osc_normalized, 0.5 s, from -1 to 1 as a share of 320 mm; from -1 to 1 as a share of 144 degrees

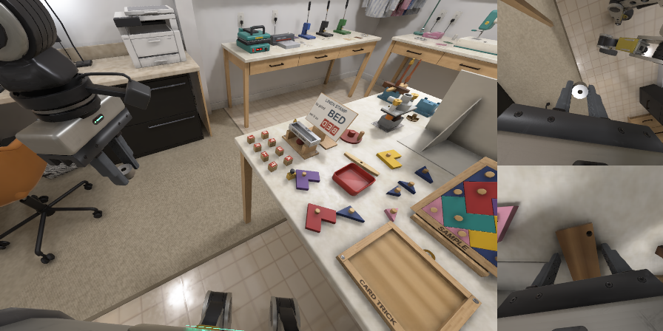R 290 -736 18, 0 0 -100, -69 72 0, 77. L 298 239 223, 0 -1 -100, -100 0 0, 27. Base. Head 4 48. Camera 119 6 454, 67 5 -74, 7 -100 0

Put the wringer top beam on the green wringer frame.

[0.000, 0.000, -0.017, 0.000, 0.000, 0.000, -0.40, 0.000, 0.000, 0.000, 0.000, 0.000, 0.000, 1.00, 0.000, 0.000, 0.000, 0.000, 0.000]
